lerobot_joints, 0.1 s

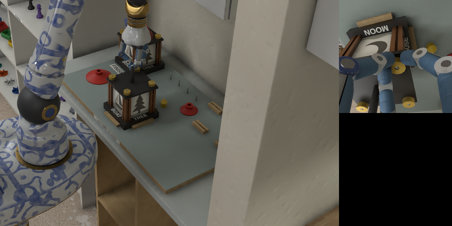R joints -6 18 15 106 -7 60 70, 451 130 159, -5 -4 -100, 71 -71 0, 11, tips 0 -9 144, 12 8 145, -13 -8 141. Torso joints 549. Base. Camera -397 -1144 1173, 49 62 -62, 81 -58 5
{"j1.pos": -6.4, "j2.pos": 18.2, "j3.pos": 15.2, "j4.pos": 106.0, "j5.pos": -6.8, "j6.pos": 59.9, "j7.pos": 69.8, "grip.pos": 7, "thumb_x.pos": 0.0, "thumb_y.pos": -9.5, "thumb_z.pos": 144.2, "index_x.pos": 12.1, "index_y.pos": 8.4, "index_z.pos": 144.8, "middle_x.pos": -13.3, "middle_y.pos": -8.4, "middle_z.pos": 141.1, "t1.pos": 549.4, "forward.pos": 0.0, "left.pos": 0.0, "turn_left.pos": 0.0}

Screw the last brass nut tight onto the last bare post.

{"j1.pos": -5.5, "j2.pos": 18.4, "j3.pos": 16.3, "j4.pos": 106.0, "j5.pos": -7.7, "j6.pos": 59.8, "j7.pos": 62.9, "grip.pos": 9, "thumb_x.pos": 0.0, "thumb_y.pos": -9.9, "thumb_z.pos": 143.6, "index_x.pos": 15.1, "index_y.pos": 10.4, "index_z.pos": 144.8, "middle_x.pos": -15.3, "middle_y.pos": -3.4, "middle_z.pos": 142.0, "t1.pos": 549.4, "forward.pos": 0.1, "left.pos": 0.1, "turn_left.pos": 0.0}
